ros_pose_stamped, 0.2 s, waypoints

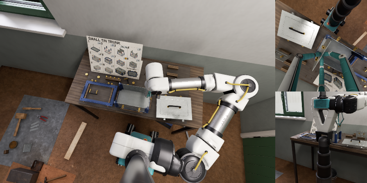R 359 20 212, 1 -3 -100, -9 100 -3, 0, tips 0 -4 199, 4 5 199, -4 5 199. Base. Camera 43 11 1050, 34 11 -93, 29 -96 0
pose: {position: {x: 0.3586, y: 0.0198, z: 0.2123}, orientation: {x: -0.045, y: 0.999, z: -0.014, w: 0.004}}
gripper: {position: 0.0000}
thumb: {thumb_x: 0.0000, thumb_y: -0.0045, thumb_z: 0.1994}
index: {index_x: 0.0044, index_y: 0.0049, index_z: 0.1988}
middle: {middle_x: -0.0037, middle_y: 0.0050, middle_z: 0.1989}
base: {forward: 0.0000, left: 0.0000, turn_left: 0.000}

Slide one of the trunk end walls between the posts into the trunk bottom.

pose: {position: {x: 0.3584, y: 0.0198, z: 0.2095}, orientation: {x: -0.046, y: 0.999, z: -0.014, w: 0.004}}
gripper: {position: 0.0193}
thumb: {thumb_x: 0.0000, thumb_y: 0.0136, thumb_z: 0.1923}
index: {index_x: -0.0144, index_y: -0.0083, index_z: 0.1889}
middle: {middle_x: 0.0144, middle_y: -0.0090, middle_z: 0.1898}
base: {forward: 0.0000, left: 0.0001, turn_left: 0.000}
